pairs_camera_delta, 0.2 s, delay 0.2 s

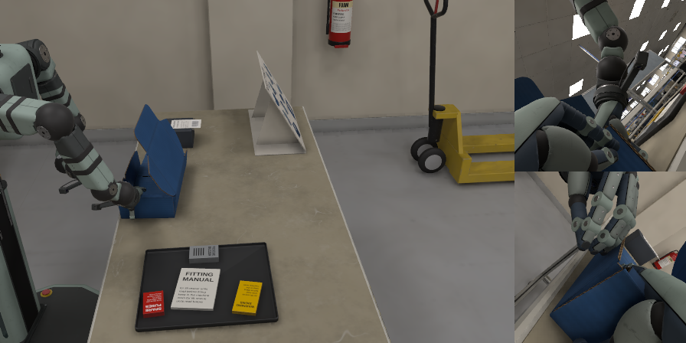R -384 123 1707, 1 73 68, -2 -68 73, 81, tips 12 15 101, 20 116 87, 3 123 91, -14 118 86. L -451 78 1698, 62 76 -17, -43 52 74, 0, tips 11 -36 103, 19 -42 105, 4 -42 105, -10 -42 102. Base. Camera 975, -1 -86 -50

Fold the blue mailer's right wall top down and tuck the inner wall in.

R: position x=-1 y=+7 z=+5 rotation rx=+0.5 ry=-0.4 rz=+0.5 grip=-4 thumb thumb_x=+1 thumb_y=+10 thumb_z=-1 index index_x=+1 index_y=-1 index_z=+1 middle middle_x=+0 middle_y=+0 middle_z=+0 ring ring_x=+0 ring_y=+0 ring_z=+0 | L: position x=+9 y=+0 z=+1 rotation rx=+0.0 ry=+0.0 rz=+0.1 thumb thumb_x=+0 thumb_y=-2 thumb_z=-1 index index_x=+0 index_y=+2 index_z=+0 middle middle_x=-1 middle_y=+1 middle_z=+0 ring ring_x=+0 ring_y=-1 ring_z=+0 | base forward=+0 left=+0 turn_left=+0.0
